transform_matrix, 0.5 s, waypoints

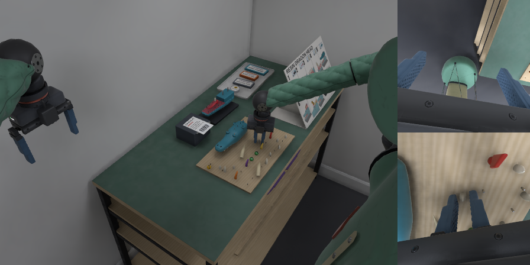R 605 -647 26, 0 0 -100, -93 -37 0, 19. L 783 115 499, 0 0 -100, 0 -100 0, 110. Base. Camera 153 374 1007, 46 -61 -65, -81 -58 -4
right matrix: 0.370 -0.929 0.003 0.605 -0.929 -0.370 -0.003 -0.647 0.004 -0.002 -1.000 0.026; gripper: 0.019
left matrix: 1.000 0.000 -0.002 0.783 0.000 -1.000 0.002 0.115 -0.002 -0.002 -1.000 0.499; gripper: 0.110
base: 0.000 0.000 0.000

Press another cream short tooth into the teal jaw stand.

right matrix: 0.370 -0.929 0.002 0.607 -0.929 -0.370 -0.002 -0.648 0.003 -0.001 -1.000 0.024
